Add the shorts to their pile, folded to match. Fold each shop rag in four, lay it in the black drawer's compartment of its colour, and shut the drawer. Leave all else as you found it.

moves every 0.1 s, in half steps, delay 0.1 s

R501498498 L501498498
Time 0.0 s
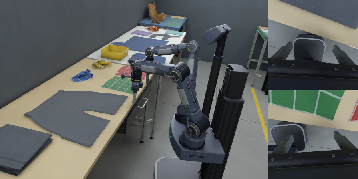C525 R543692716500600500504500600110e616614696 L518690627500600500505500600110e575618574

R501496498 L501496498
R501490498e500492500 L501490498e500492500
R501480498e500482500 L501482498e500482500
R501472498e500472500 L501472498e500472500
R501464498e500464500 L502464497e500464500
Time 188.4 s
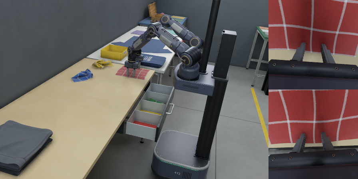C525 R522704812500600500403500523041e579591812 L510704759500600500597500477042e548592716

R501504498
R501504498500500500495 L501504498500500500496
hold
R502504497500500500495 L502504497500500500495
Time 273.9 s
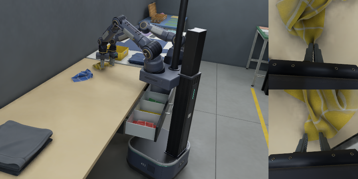C525 R465704819500600501437500578029e534608811 L447697781500600500600500506003e483587733

R503506500
R503506500
hold
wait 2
R503506500498500499495
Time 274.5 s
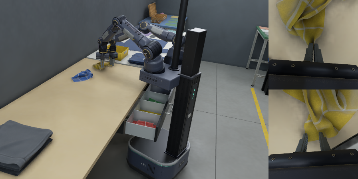C525 R465704819500600501437499578029e534608811 L447697781500600500600500506003e483587733

hold
R504504498
hold
hold
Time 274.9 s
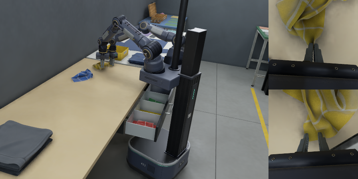C525 R465704819500600501437499578024e534608811 L447698781500600500600500506003e483587733

hold
R504506498500500500496
hold
hold
R505504497498500499500
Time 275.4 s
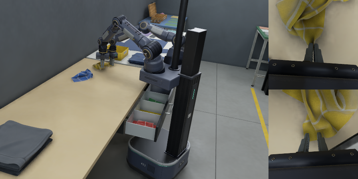C525 R465704819499600501437499578020e534608811 L447697781500600500600500506003e483587733

R505504497498500499496
hold
R504506498
hold
R505506497498500499495
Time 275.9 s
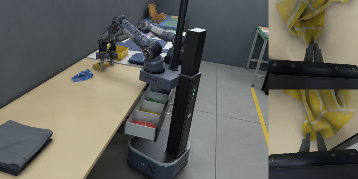C525 R464704819499600501437499578016e534608811 L447697781500600500600500506003e483587733

hold
hold
R505504497
R505504497498500499497
R505506497
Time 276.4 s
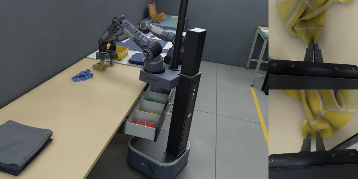C525 R464704819499600501437499578011e534608811 L447697781500600500600500506003e483587733

hold
hold
R505506497498500499497
hold
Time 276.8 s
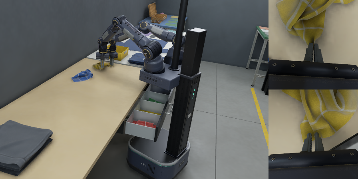C525 R464704819499600501438499578000e534608811 L447697781500600500600500506003e483587733

R505504497498500499507
R505506497
hold
hold
R504504498500500500495
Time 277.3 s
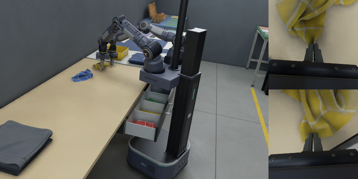C525 R465704819499600500438500578004e534608811 L447697781500600500600500506003e483587733

hold
R504506498
hold
hold
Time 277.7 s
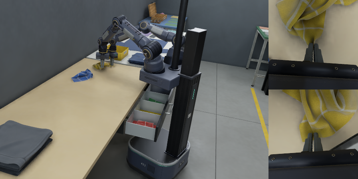C525 R465704819499600500438499578004e534608811 L447697781500600500600500506003e483587733

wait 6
R504504498
hold
hold
R505500497500496497500 L504494495500504500500
R507494498500492497500 L503488490500506500500
R507486495500488500500 L505482484500510500500
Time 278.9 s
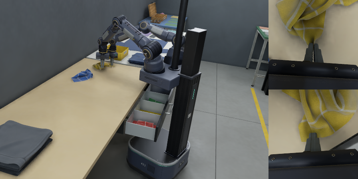C525 R465704819500600500437500578000e534608811 L447697781500600499600500505003e483587733

R505478497500486500500 L505478481500512500500
R505474497500484500500 L507476478500514500500
R505474497500484500500 L506476477500514500500
R507474498500484500500 L506476477500514500500
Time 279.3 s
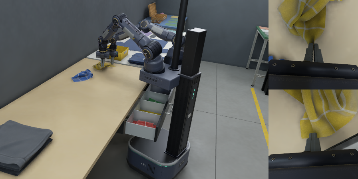C525 R466700819500600500429500570000e535604812 L448693776500600500600500496003e483581729

R505474497500482500500 L506476477500514500500
R505474497500482500500 L506474477500514500500
R505474497500484500500 L507472478500514500500
R505474497500484500500 L509470479500514500500
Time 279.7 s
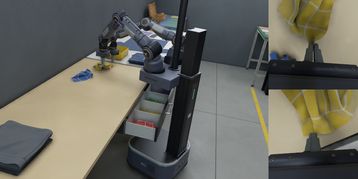C525 R466696818500600500422500562000e536601813 L448689772500600500599500487003e483577725

R504474498500482500500 L508470481500512500500
R507474498498482499500 L508470481500508500500
R507474498498484499500 L509468482500506500500
R507470498500484500500 L510466485500504500500
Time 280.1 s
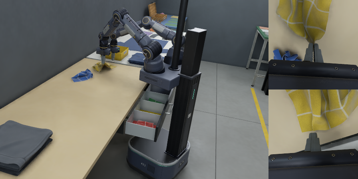C525 R467691818501600500414500552000e538598813 L450683768500600500598500479003e485572720

R505466497500484500500 L510466485500504500500
R507462495500486500500 L510466485500506500500
R508460493500488500500 L511464483500506500500
R509456495500488500500 L512462484500506500500
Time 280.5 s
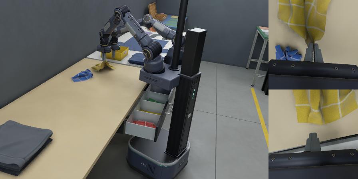C525 R468684817501600500409501542000e540594814 L451676765500600500597500476003e487567716

R508452496500488500500 L511462486
R508452496500488500500 L509462489500504500500
R509454495500488500500 L509462489
R509454495500490500500 L507464491500502500500
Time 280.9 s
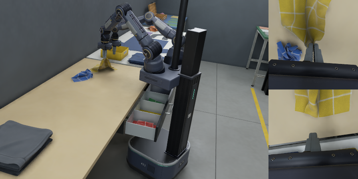C525 R469674816501600500406501533000e543587814 L453668762500600500596500472003e490561710

R508452496500492500500 L508462493
R508454496 L507462495
R508454496500498500500 L507460495
R508452496 L507460495
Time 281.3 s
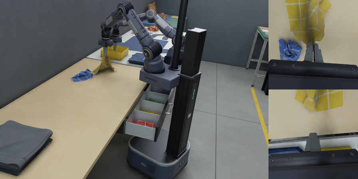C525 R471664816501600500404501529000e546582813 L454660761500600500596500472003e493558707

R508452496 L508460496
R508452496 L507460498
R510454497 L507460498
R508454499 L507460498
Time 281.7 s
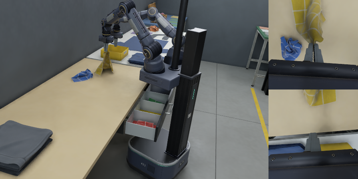C525 R472656815501600500404501528000e548578812 L455653760500600500596500472003e495555705

R508456499 L508462496
R507456498 L505464497
R508462496 L505468497
R505468497 L505474497
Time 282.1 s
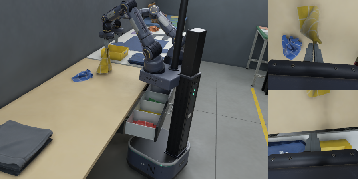C525 R473647815501600500404500528000e550575811 L456645760500600500596500472003e498553702

R505476497 L504480498
R504486498 L503488500
L503494500
hold
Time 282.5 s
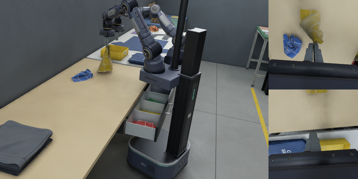C525 R474642814501600500404501528000e551573810 L457641759500600500596500472003e499552701

hold
hold
hold
hold
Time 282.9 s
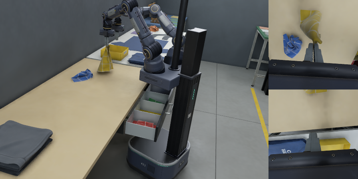C525 R474642814501600500404501528000e551573810 L457641759500600500596500472003e499552701

hold
hold
hold
hold
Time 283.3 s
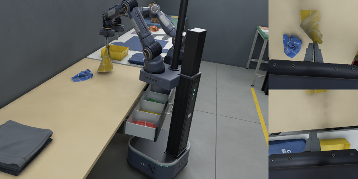C525 R474642814501600500404501528000e551573810 L457641759500600500596500472003e499552701

hold
hold
hold
hold
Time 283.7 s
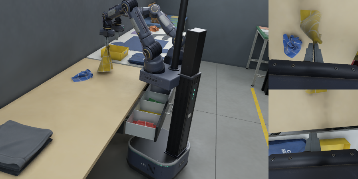C525 R474642814501600500404501528000e551573810 L457641759500600500596500472003e499552701

hold
hold
hold
hold
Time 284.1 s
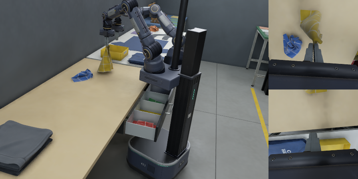C525 R474642814501600500404501528000e551573810 L457641759500600500596500472003e499552701

R505510497497500500510
R508524493493500502515
R509538492489500504500
R509544489485500506526
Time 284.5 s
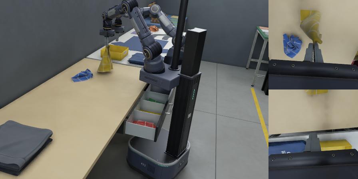C525 R474645814500600497404501528000e552573812 L457641759500600500596500472003e499552701

R511550486482500506500
R510550485482500506526
R510552485482500506500e508528535
R511554486483500505510
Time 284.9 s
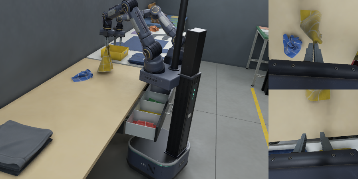C525 R476656811496599485404500528036e554576817 L457641759500600500596500472003e499552701

R511552486483500505500
R511552486481500505511
R511552486481500505500
R511550486482500506508
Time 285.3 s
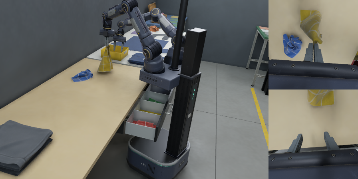C525 R478668808492595471404501528057e556584825 L457641759500600500596500472003e499552701

R510546485485500506500
R509540489486500504505
R507534491489500504500
R506526492490500503500
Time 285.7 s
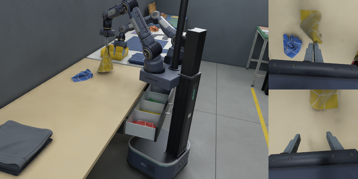C525 R479677806489592462404500528070e557589829 L457641759500600500596500472003e499552701

hold
hold
hold
R503498500
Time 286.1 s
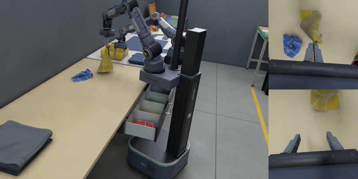C525 R480679805489591460404500528070e557592831 L457641759500600500596500472003e499552701

R503500500500502500500
R507498498499506502500 L502496501
R512496494499510502497 L503494502
R516494492499516502500 L505490507
R520494491499520502500 L507490508
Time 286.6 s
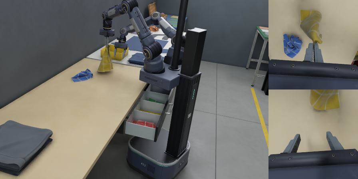C525 R481679805486590460405500532070e559590831 L457641760500600500596500472003e499552701

R523492490498522503500 L507488508
R524492489498524503500 L505488507
R524492489499524502500 L504488508
R523492490497524500497 L505488509
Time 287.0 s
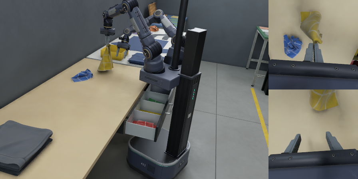C525 R485678803478590461412499548067e566583832 L458638762500600500596500472003e500552702

R523492490496524502500 L505488509
R523492490498524503500 L505488509
R524492489499524502500 L505488509
R524492489499524502500 L504488508
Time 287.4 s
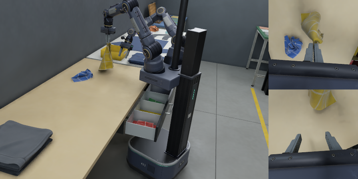C525 R490676801470589464422499562064e570577831 L458636764500600500596500472003e500552703

R523492490498524503500 L504488508
R523492490496524502496 L507488508
R524494489496524502500 L507488508
R521494489499524502500 L505488509
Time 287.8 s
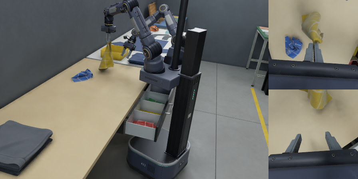C525 R494675799464588468432499574064e574573829 L459634766500600500596500472003e500552703

R520494485498522503500 L505488509
R513494480498522506500 L505490509
R509498476498522509500 L504490508
R504500470500522510500 L504488508
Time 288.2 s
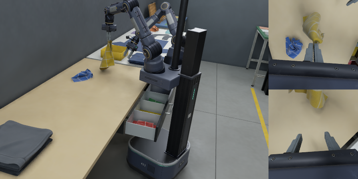C525 R498674796455586474447499585060e575566824 L460632768500600500596500472003e501552705

R500500467499520512500 L505488507
R500500464497520513500 L507488508
R500500467497520513500 L505488509
R500500467499520512497 L505488509
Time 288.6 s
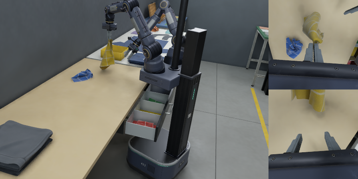C525 R498674790446582479459496591060e572563818 L460630770500600500596500472003e501552705

R499502466499520512500 L504488508
R500502464499520514500 L504488508
R500500467499520514500 L505488507
R500500467499520514500 L507488508
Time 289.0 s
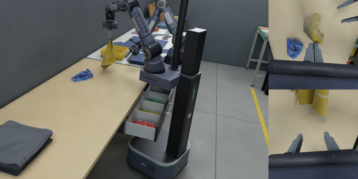C525 R497675783436576487473495596057e565560809 L461628772500600500596500472003e501552707

R499500466499520512500 L505488509
R500500467499520512500 L505490509
R500500467497520513500 L505488509
R500502467499522514500 L507488508
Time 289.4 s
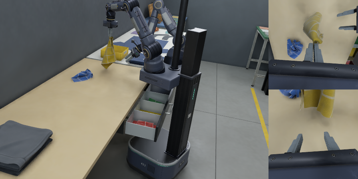C525 R497675776428569497490494599057e555562799 L462626774500600500596500472003e502552708

R500502467499520514500 L505488509
R500500467497520513500 L505488509
R502500466497520513500 L505488509
R502500468499520512500 L507488508
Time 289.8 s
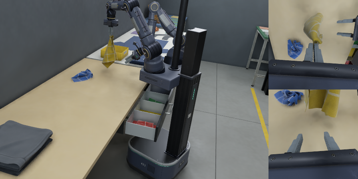C525 R497676769422562507505496600057e545566790 L462623776500600500596500472003e502552709

R503500467500520513500 L504488508
R502500468499520514500 L505488509
R502500468497520513500 L505490509
R503500474497518510500 L505490507
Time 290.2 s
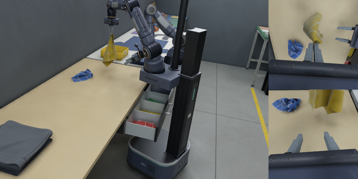C525 R497676763418555518520498598057e538572779 L463621778500600500596500472003e502553711

R502500478498514509500 L505492507
R502500484501510506500 L505494504
L503496502
R502498497500502503500
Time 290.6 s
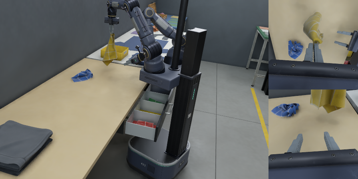C525 R497676759418551525528500596057e535575774 L463620779500600500596500472003e502553711

hold
hold
hold
hold
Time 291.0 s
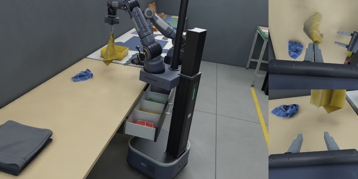C525 R497676759417550525529500596057e535575773 L463620779500600500596500472003e502553711

hold
hold
hold
hold
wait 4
